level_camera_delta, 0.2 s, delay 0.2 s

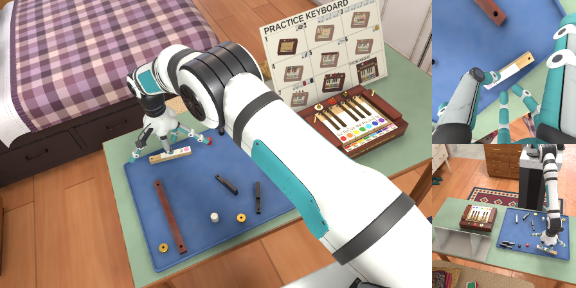R -248 761 641, 0 100 0, -20 0 98, 31, tips 0 -24 147, 113 -37 129, 14 19 147, -14 19 147, -113 -37 129. Base. Camera 826, -10 77 63, 99 13 0

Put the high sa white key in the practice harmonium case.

R501506500500500500499t500500500i500501500m500500500r500500500l500500500 B500500500
